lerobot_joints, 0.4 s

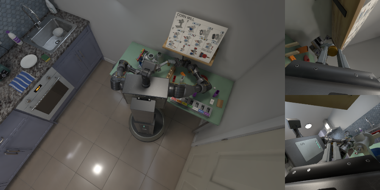R joints 36 50 -44 105 -18 64 -91, 436 -170 255, -25 89 39, 86 39 -34, 7. L joints 58 12 -105 124 53 -29 -85, 421 -141 251, 50 -83 26, -47 -1 88, 30. Torso joints 746. Base. Camera -454 -101 1489, 37 10 -92, 16 -99 -5
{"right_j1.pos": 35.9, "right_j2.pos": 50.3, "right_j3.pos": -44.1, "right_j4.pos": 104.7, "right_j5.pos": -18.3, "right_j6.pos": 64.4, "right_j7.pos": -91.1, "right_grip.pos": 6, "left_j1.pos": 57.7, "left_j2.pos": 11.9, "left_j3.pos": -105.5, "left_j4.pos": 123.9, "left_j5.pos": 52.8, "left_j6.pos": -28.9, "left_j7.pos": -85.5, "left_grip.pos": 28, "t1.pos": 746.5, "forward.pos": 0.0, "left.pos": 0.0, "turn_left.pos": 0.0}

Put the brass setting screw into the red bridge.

{"right_j1.pos": 35.9, "right_j2.pos": 50.3, "right_j3.pos": -44.2, "right_j4.pos": 104.7, "right_j5.pos": -18.3, "right_j6.pos": 64.5, "right_j7.pos": -91.2, "right_grip.pos": 21, "left_j1.pos": 57.7, "left_j2.pos": 11.9, "left_j3.pos": -105.5, "left_j4.pos": 124.0, "left_j5.pos": 52.8, "left_j6.pos": -28.9, "left_j7.pos": -85.5, "left_grip.pos": 0, "t1.pos": 746.5, "forward.pos": 0.0, "left.pos": 0.0, "turn_left.pos": 0.0}
